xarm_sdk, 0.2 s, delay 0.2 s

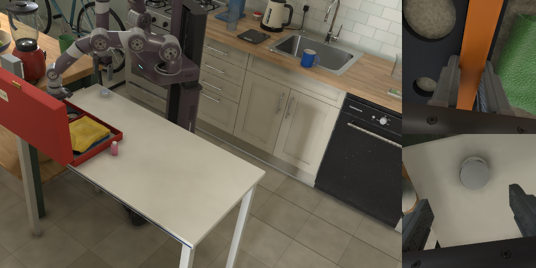R 288 -119 927, -1 0 -100, -43 90 0, 94. L 571 27 836, 1 0 -100, 90 44 1, 25. Base. Camera 905 1857 2048, -45 -68 -58, -87 47 12
right.set_servo_cartesian([288.5, -118.7, 926.7, 179.8, -0.4, -154.4])
right.set_gripper_position(850)
left.set_servo_cartesian([571.4, 26.7, 836.0, 179.5, 0.3, 116.1])
left.set_gripper_position(226)
base.move(0.0, 0.0, 0.0)

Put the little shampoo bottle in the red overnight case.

right.set_servo_cartesian([288.9, -118.8, 926.6, 179.8, -0.4, -154.4])
left.set_servo_cartesian([571.8, 26.4, 836.9, 179.6, 0.3, 116.1])
left.set_gripper_position(362)
